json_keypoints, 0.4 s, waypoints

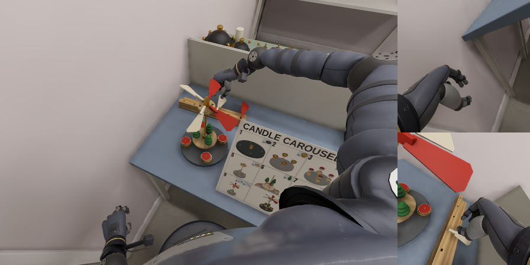R 607 -313 903, -2 10 -99, 74 67 5, 7, tips 15 31 124, 16 63 126, 7 43 74, -10 40 66, -21 39 59. L 310 200 687, 26 2 -97, -96 -8 -26, 30, tips 15 -24 124, 23 -69 125, 7 -69 125, -10 -40 66, -21 -39 60. Base. Head -21 55. Camera 117 -26 1422, 53 -21 -82, -36 -93 0
{"right": {"points": [609.8, -324.6, 1022.4, 597.2, -321.9, 902.3, 617.3, -303.6, 903.7], "thumb": [15.0, 30.8, 124.4], "index": [15.6, 62.6, 125.5], "middle": [6.6, 43.3, 73.9], "ring": [-9.9, 40.2, 66.1], "little": [-21.4, 38.8, 59.4]}, "left": {"points": [279.0, 197.8, 802.7, 285.7, 198.0, 680.3, 334.0, 202.2, 693.2], "thumb": [14.7, -23.9, 124.2], "index": [23.3, -68.9, 125.4], "middle": [6.5, -69.1, 125.3], "ring": [-10.1, -39.9, 66.0], "little": [-21.3, -38.8, 59.6]}, "base": [0.0, 0.0, 0.000], "head": [-0.372, 0.966]}

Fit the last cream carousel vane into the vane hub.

{"right": {"points": [606.5, -322.3, 936.4, 597.3, -321.6, 816.0, 617.6, -303.2, 817.7], "thumb": [15.0, 30.7, 124.4], "index": [15.5, 62.8, 125.5], "middle": [6.6, 43.7, 74.0], "ring": [-9.9, 40.1, 65.9], "little": [-21.1, 38.9, 59.3]}, "left": {"points": [278.8, 198.0, 802.7, 285.5, 198.1, 680.3, 333.7, 202.3, 693.2], "thumb": [14.7, -24.1, 123.9], "index": [23.2, -69.0, 125.4], "ring": [-10.2, -39.9, 66.0], "little": [-21.0, -38.9, 59.7]}, "head": [-0.369, 0.966]}
